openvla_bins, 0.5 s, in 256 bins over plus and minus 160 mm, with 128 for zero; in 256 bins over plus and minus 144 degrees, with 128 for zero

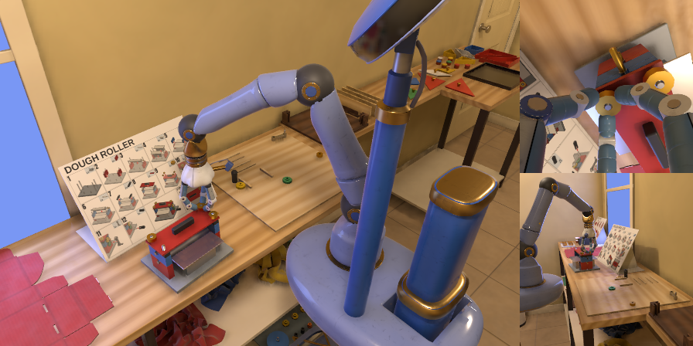R -171 91 1215, 0 81 58, -18 57 -80, 20, tips 0 -17 145, 17 8 145, -16 10 146. Base. Camera 909, -1 -82 -58

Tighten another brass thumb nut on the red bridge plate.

129 128 128 128 171 159 10 128 128 128 127 129 128 127 128 128 128 128 128
